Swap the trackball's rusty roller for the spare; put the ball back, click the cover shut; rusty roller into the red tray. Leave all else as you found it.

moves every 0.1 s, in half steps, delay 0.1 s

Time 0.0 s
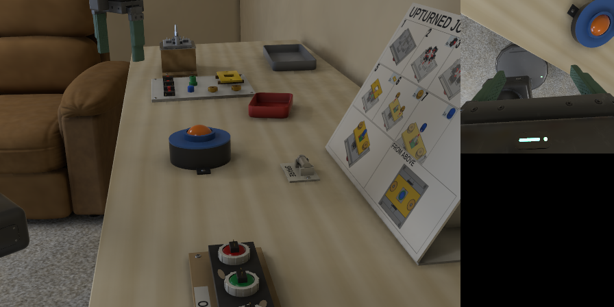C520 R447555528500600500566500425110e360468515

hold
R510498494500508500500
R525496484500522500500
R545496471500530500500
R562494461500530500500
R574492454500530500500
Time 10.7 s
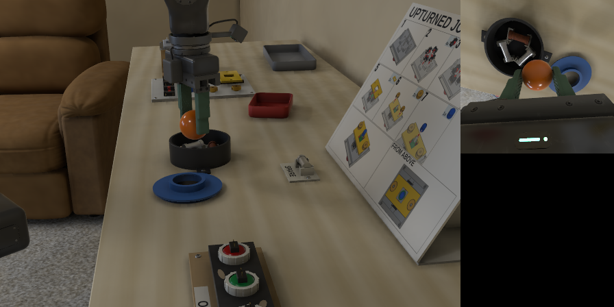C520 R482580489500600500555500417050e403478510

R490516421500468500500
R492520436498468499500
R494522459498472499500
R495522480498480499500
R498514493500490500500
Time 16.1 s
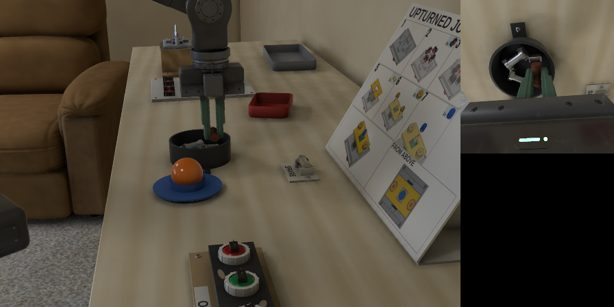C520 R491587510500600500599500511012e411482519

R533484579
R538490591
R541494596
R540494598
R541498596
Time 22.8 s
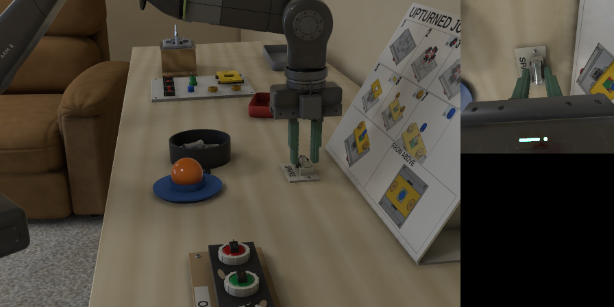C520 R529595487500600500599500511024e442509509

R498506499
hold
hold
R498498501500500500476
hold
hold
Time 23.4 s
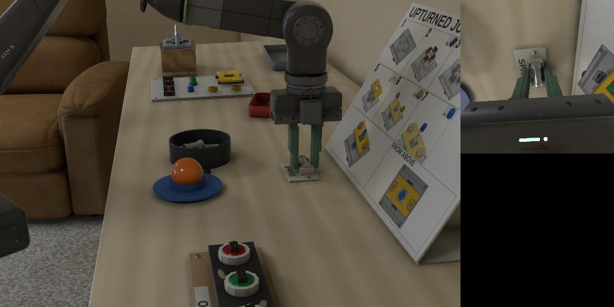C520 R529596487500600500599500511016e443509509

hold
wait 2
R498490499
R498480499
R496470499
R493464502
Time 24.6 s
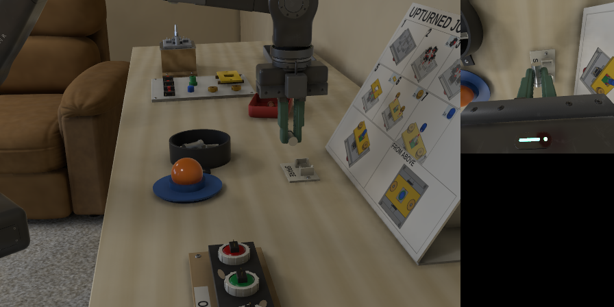C520 R519584492500600502599499511012e430496511

R421490541506500502500
R420498543506500502500
R421500541504498501500
R428504537504498501500
R440508532506500502500
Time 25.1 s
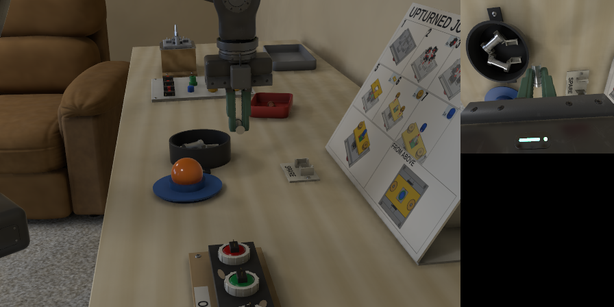C520 R497583504500600506599500511012e414484515

R459512522
R474512514504500501500
R486506507
hold
hold
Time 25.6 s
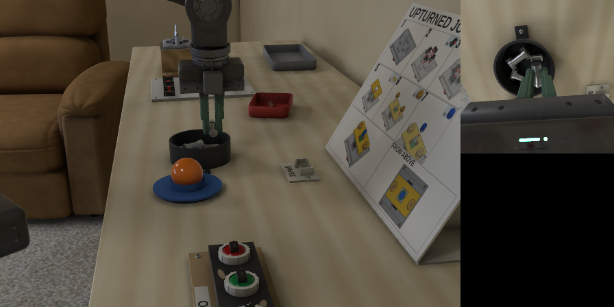C520 R489586508499599510599500511012e410482516

R498516499
R498530501
R499530502
R498522499
R499514498
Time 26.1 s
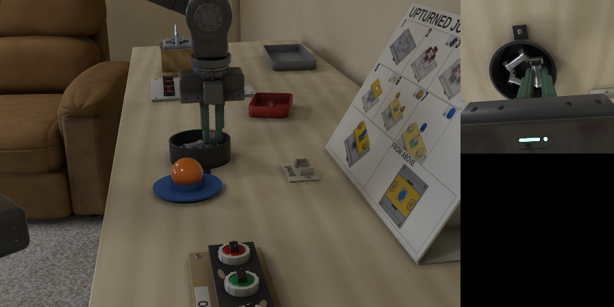C520 R489592508499600510599500511012e413484516

R499508496498500499500
R499508498492500498500
R498508499486500498500
R498506501486500498500
R498506501490500497500
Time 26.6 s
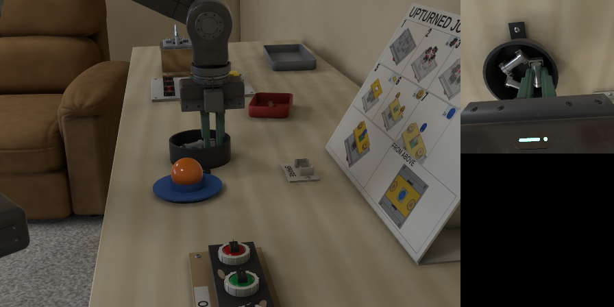C520 R489595507499600503599500511012e414484518

hold
R498500499498500499500
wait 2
R498500501500500500510
R498500501500500500509
hold
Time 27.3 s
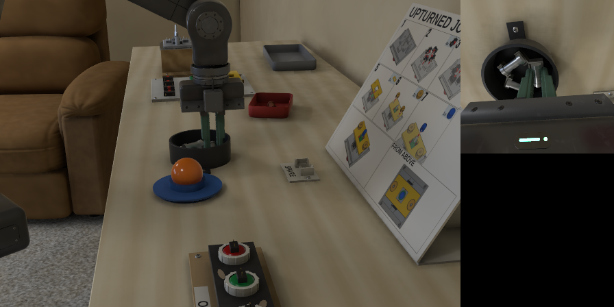C520 R490596507500600500599500511012e414484518

hold
hold
R498498499
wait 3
R498486501
R498474501
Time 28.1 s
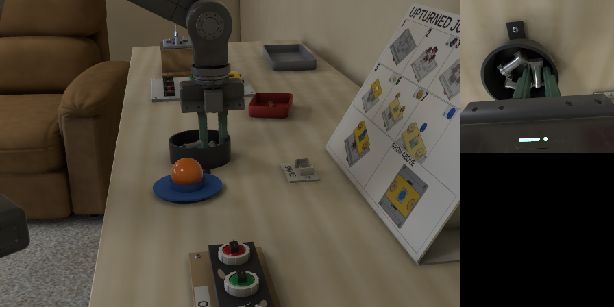C520 R490596507500600500599500511021e414484518

R496462499
R497456495500500500540
R491454479500500500540
R487458457500500500540
R481468433500500500540
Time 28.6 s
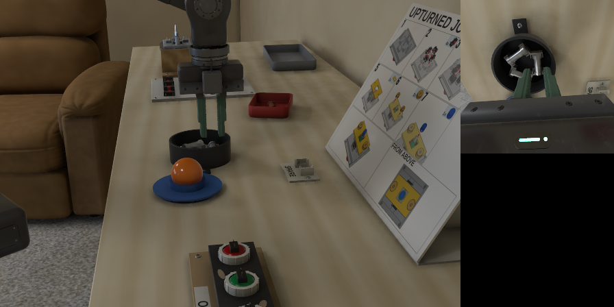C520 R488585504500600499599500511021e408481516

R476480417500500500537
R474488410
R474494412
R475500421
R478504434
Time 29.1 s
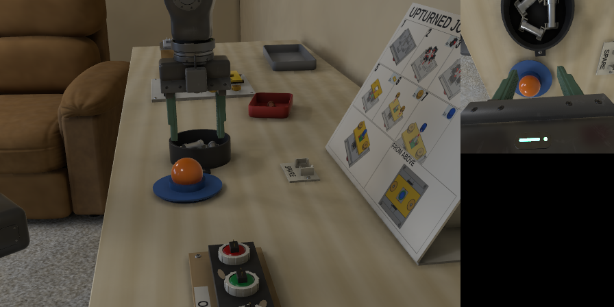C520 R482581481500600500599500511066e405479507

R486508453
R491510471
R495506486500500500500
hold
hold
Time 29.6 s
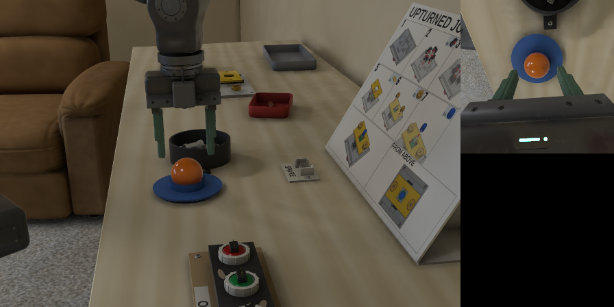C520 R480583471500600500599500511066e405480504

R498500501
R498502501
R498518501
R498534501
R499538502
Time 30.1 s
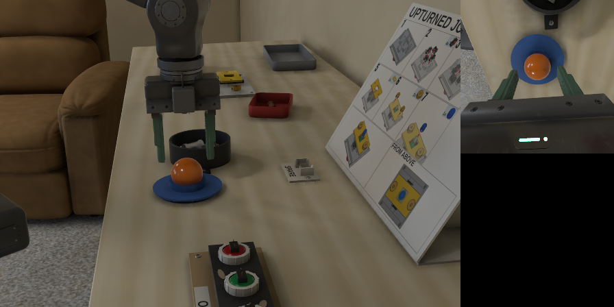C520 R480587471500600500599500511066e407481503

R498532501
R498522501
R498512499
hold
hold
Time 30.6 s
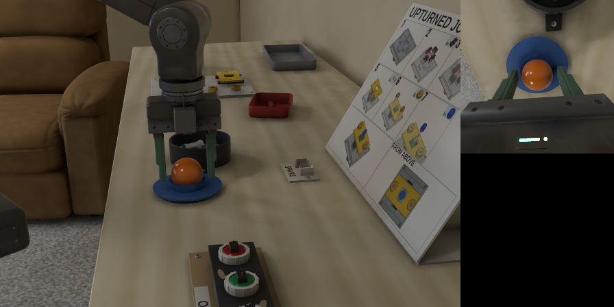C520 R480593471500600500599500511066e410482503

R498498501500500500470
hold
hold
hold
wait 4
R500490500
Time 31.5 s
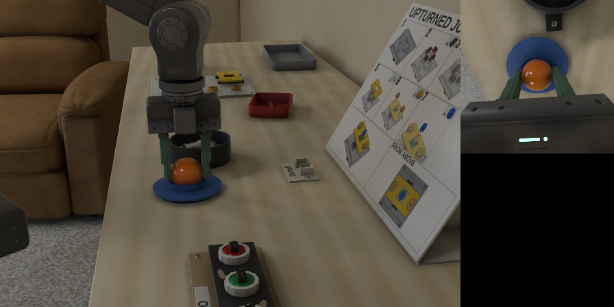C520 R480593471500600500599500511050e410482503

R500482500
R498472501
R498464506
R500456523
R502454546
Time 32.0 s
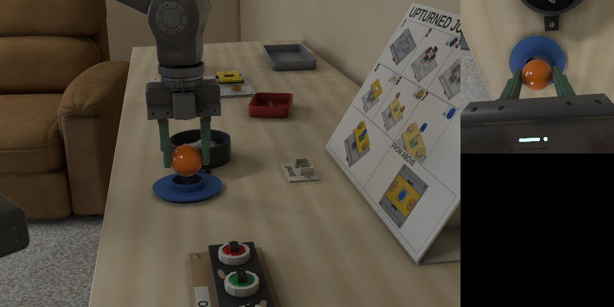C520 R480585473500600500599500511050e406480505

R505462574
R508476593
R511490600
R509500600
R507510585
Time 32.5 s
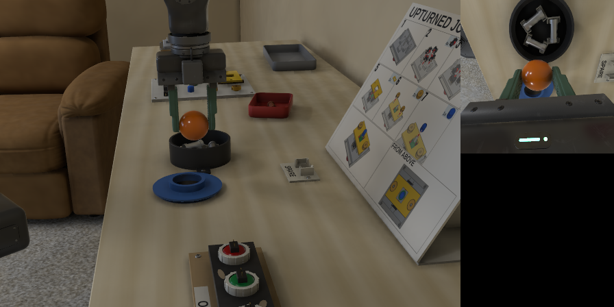C520 R483580498500600500599500511050e402478514

R505520566
R503532536
R499538510
R498532499
R496522499
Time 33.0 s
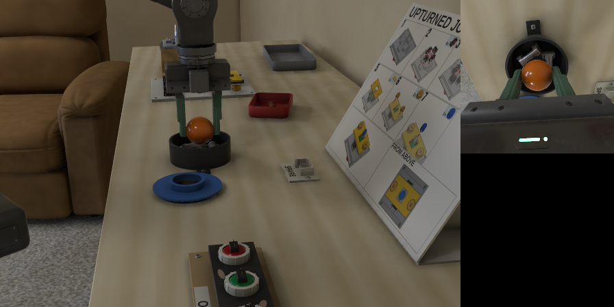C520 R484589507500600500599500511050e406480517

R498514499
R498506499500500500517
hold
R498500501
hold
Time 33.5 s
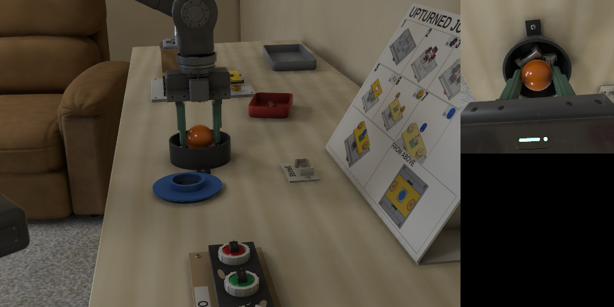C520 R483591507500600500599500511057e408480518

hold
R498498499
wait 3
R498488501
R498476501
R498466499
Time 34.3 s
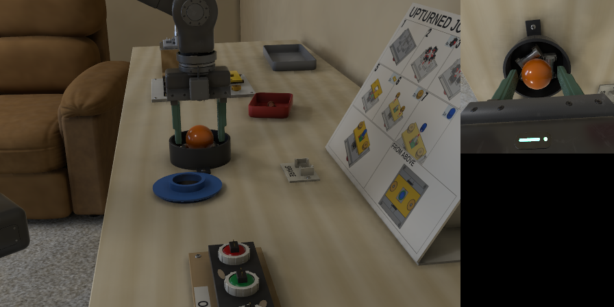C520 R484589507500600500599500511067e406480517

R497460495498500499506
R495462474
R491468448
R489482425
R489494410
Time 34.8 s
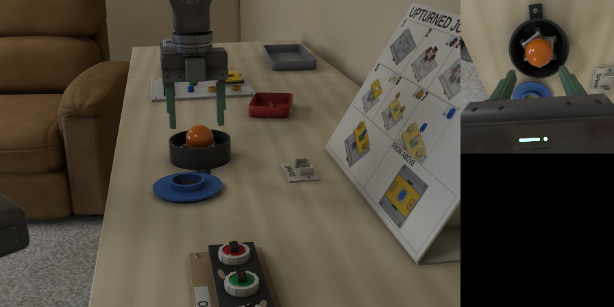C520 R482580496500600499599500511073e402478513

R488508406
R489518410
R489528425
R491536442
R495536465
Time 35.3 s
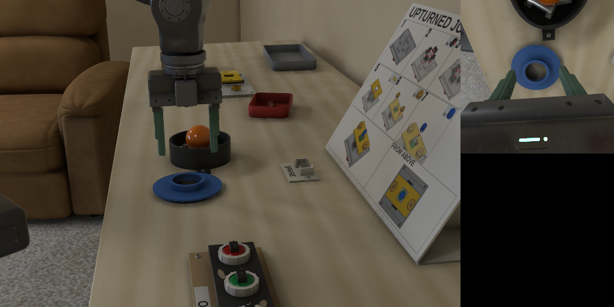C520 R480586474500600500599500511073e406480505

R498530485
R499514498
R498504499
hold
hold
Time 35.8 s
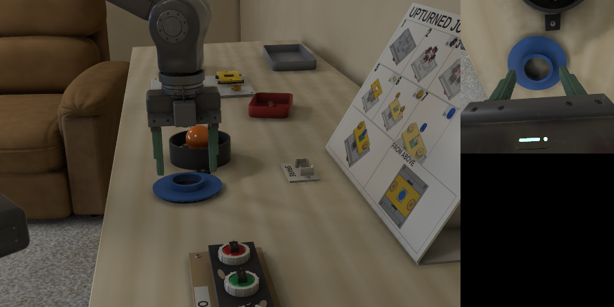C520 R480591471500600499599500511073e409482503

R498514501
R498528501501500498500
R499526502
R498514499
R498506499
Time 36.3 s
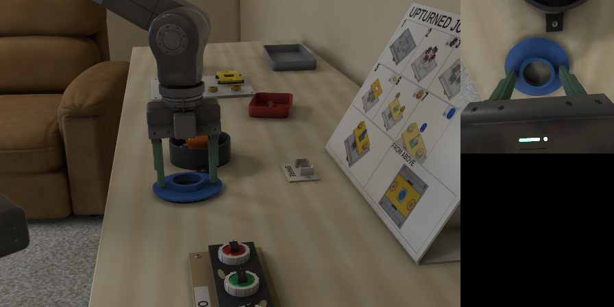C520 R480596471501600500599499511073e411483503

hold
hold
R498498501500500500471
hold
hold
hold
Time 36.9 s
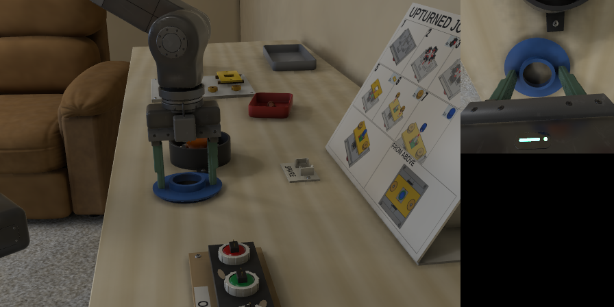C520 R480596471501600500599500511058e411483503

hold
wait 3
R499492502
R499482502
R498474499
R498468499
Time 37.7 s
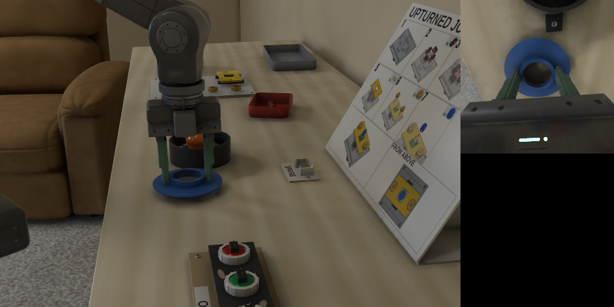C520 R480593471501600500599499511058e410482503

R498460501
R499454504
R499450518
R502450538
R506458564
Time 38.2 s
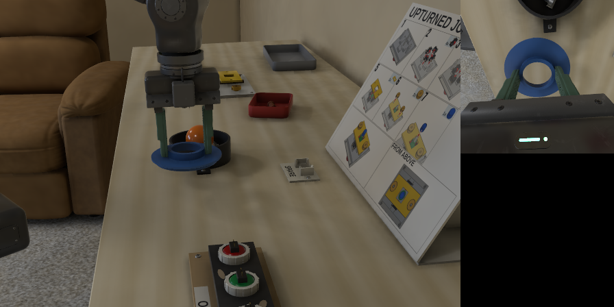C520 R480581476501600500599499511058e403479506

R507468585
R508482593
R508494593
R507504583
R506510570
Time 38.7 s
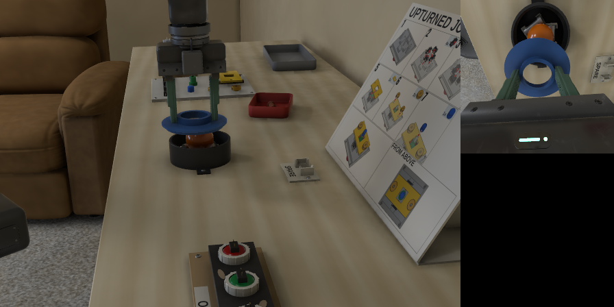C520 R483577499500600499599500511058e401477515

R504516549
R501518529
R499510512
hold
hold
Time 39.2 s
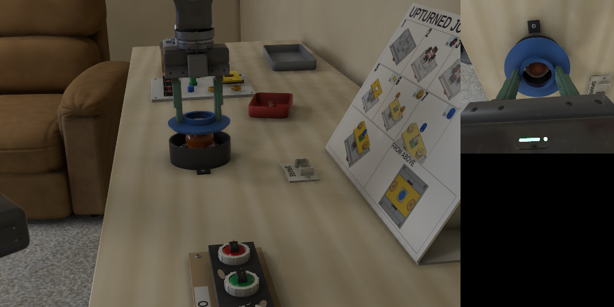C520 R483580507500600500599500511058e402478517

R496512499
R496526499
R498528499
R498524499
R498520501
R498518501
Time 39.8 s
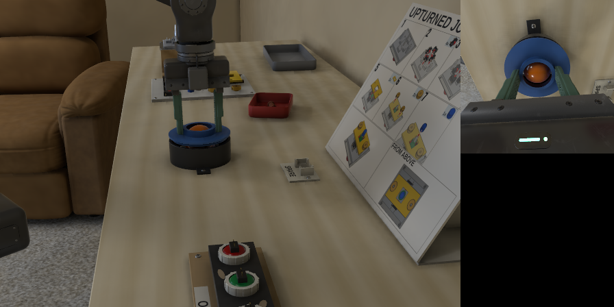C520 R483587507500600500599500511058e405479517

R498522499
R498532499
R498534499
R498530499
R498518499
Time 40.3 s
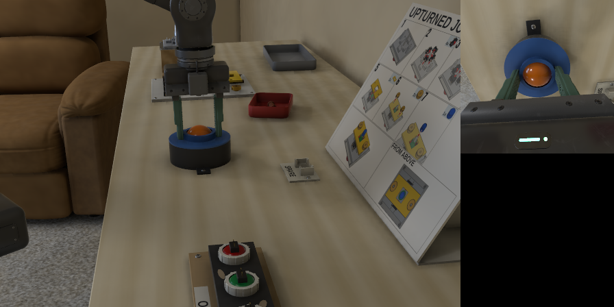C520 R483588507501600500599499511058e406480518

R498506499
R498500499
R498494499
hold
hold
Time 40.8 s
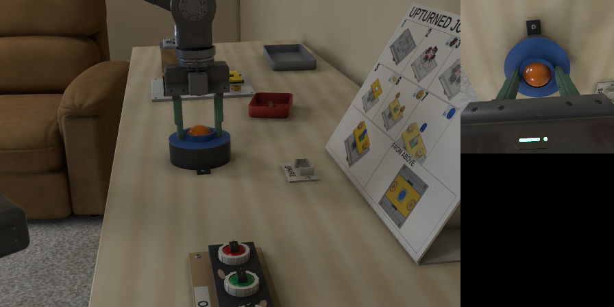C520 R483588507500600500599500511058e406480518

R498494499500500500514
hold
hold
hold
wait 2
R498490501500500500538
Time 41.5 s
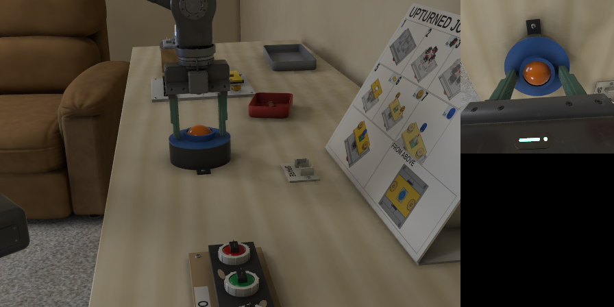C520 R483587507500600500599500511072e406479517

R498472501
R498452499
R496432499
R496422501
R498420501
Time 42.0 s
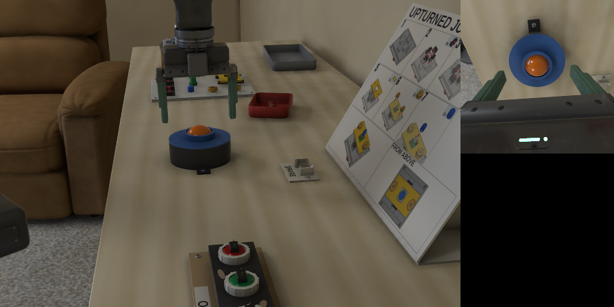C520 R483575506500600500599500511110e399476517

R498428501
R498444499
R498466499
R498486501
R498496501
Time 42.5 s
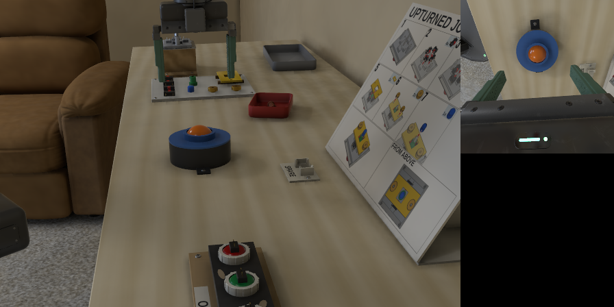C520 R483560506500600500599500511110e395475517

hold
hold
hold
hold
hold
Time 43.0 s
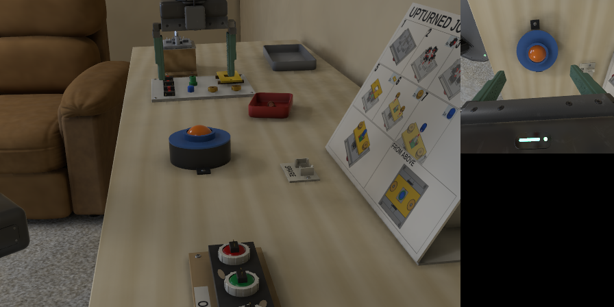C520 R483560507500600500599500511110e395475517

hold
hold
hold
hold
hold
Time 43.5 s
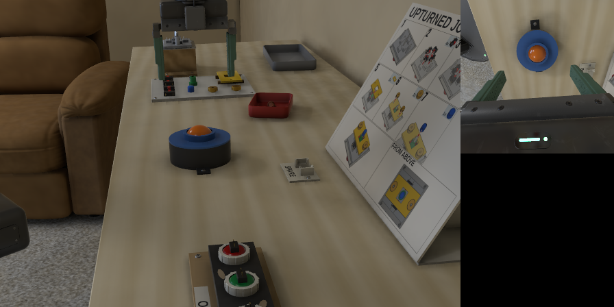C520 R483560507500600500599500511110e395475517

done
